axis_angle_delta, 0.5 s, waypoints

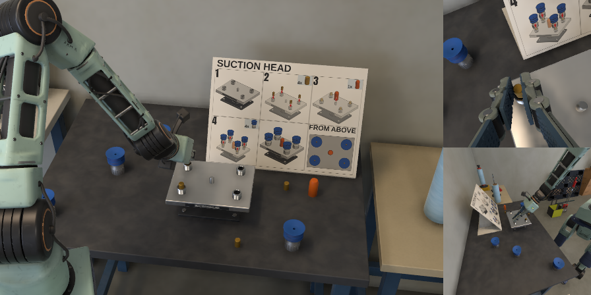R 426 -371 947, 60 -37 -72, -51 -86 1, 13. Base. Camera -705 -160 1930, 74 -20 -64, -26 -97 0

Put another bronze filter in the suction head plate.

position: 0.0 0.0 -1.0; gripper: 0.0
base: 0.0 0.0 0.0
